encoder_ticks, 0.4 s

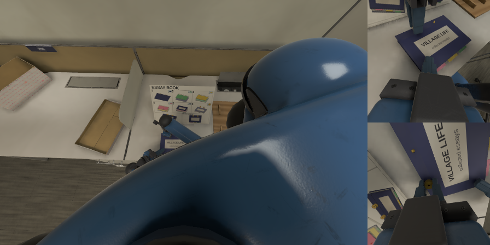R joints -21 -8 101 0 -93 158, 363 -105 792, 0 0 -100, -69 73 0, 20. L joints -11 -23 95 60 -63 -94, 292 0 792, 14 -81 -57, -99 -17 0, 0. Torso joints 733. Base. Head -34 66. Camera 78 -33 1635, 33 -22 -92, -56 -83 0
1807,1956,3203,2050,985,3844,20,1925,1786,3134,2727,1327,982,0,733,0,0,2048,1661,2804

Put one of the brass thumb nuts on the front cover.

1807,1955,3201,2050,986,3960,35,1922,1787,3131,2724,1329,985,0,733,0,0,2048,1663,2804
